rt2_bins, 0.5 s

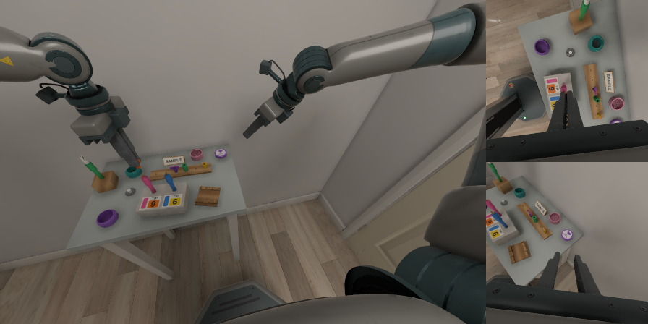R 575 -155 202, 43 36 -83, 64 -76 0, 32. L 528 211 190, 1 0 -100, 99 -11 1, 3. Base. Camera 133 -19 528, 67 -16 -72, -24 -97 0

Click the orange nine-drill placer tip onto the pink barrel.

0 128 128 128 128 128 128 190 127 127 128 128 128 128 255 128 128 128
